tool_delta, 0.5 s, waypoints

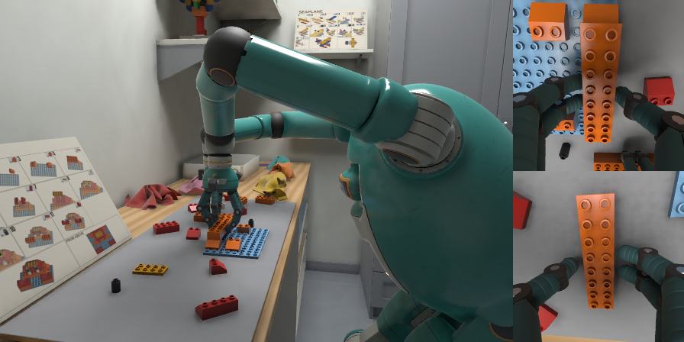R -118 302 1065, 2 100 9, -15 9 -98, 40, tips 0 -29 146, 12 28 147, -12 28 147. L -86 284 896, 1 100 1, -98 1 19, 29, tips 0 24 145, 12 -22 146, -12 -22 147. Base. Camera 338, 0 16 99, 100 -1 0

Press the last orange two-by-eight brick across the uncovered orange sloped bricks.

R500500505500500500473t500508500i500491500m500491500 L513496472500500511544t500525501i500475500m500475500
